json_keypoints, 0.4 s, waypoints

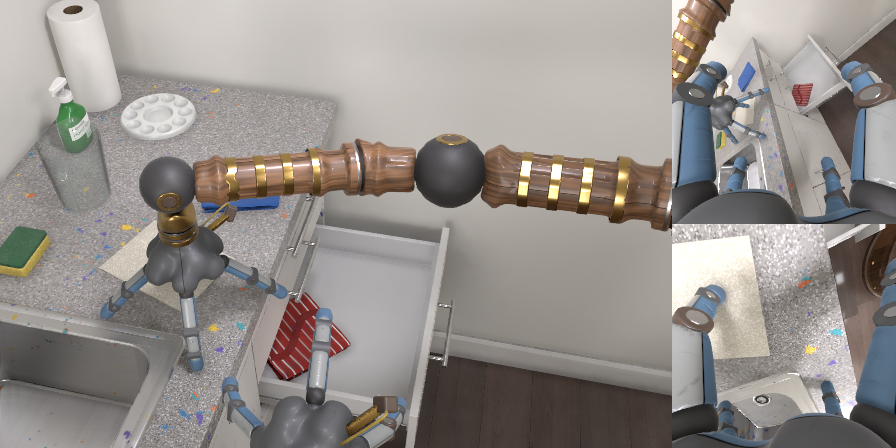R 922 -152 454, 0 -1 -100, -36 93 -1, 195, tips 0 -111 179, 146 0 157, 0 110 179, -146 0 157. L 654 64 600, 18 -85 -50, -98 -15 -11, 195, tips 0 110 179, 110 0 179, 0 -110 179, -110 0 179. Camera 502 565 1418, 17 -70 -69, -97 -22 -1
{"right": {"points": [921.1, -151.0, 574.2, 960.3, -252.6, 455.3, 882.8, -51.6, 453.2], "thumb": [0.0, -111.0, 178.5], "index": [146.1, 0.0, 157.2], "middle": [-0.2, 110.0, 179.1], "ring": [-145.9, 0.0, 157.4]}, "left": {"points": [632.4, 165.0, 660.1, 548.4, 47.4, 588.5, 760.2, 79.7, 611.2], "thumb": [0.0, 109.8, 178.8], "index": [109.9, 0.0, 178.8], "middle": [0.0, -109.9, 178.8], "ring": [-109.9, 0.0, 178.8]}}

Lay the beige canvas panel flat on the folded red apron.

{"right": {"points": [922.4, -153.0, 575.8, 960.7, -253.0, 455.2, 883.3, -52.0, 456.4], "thumb": [0.0, -110.0, 179.0], "index": [146.2, 0.0, 157.2], "middle": [-0.1, 109.8, 179.2], "ring": [-146.0, 0.0, 157.4]}, "left": {"points": [633.5, 164.4, 659.5, 549.5, 46.9, 587.8, 761.3, 79.1, 610.6]}}
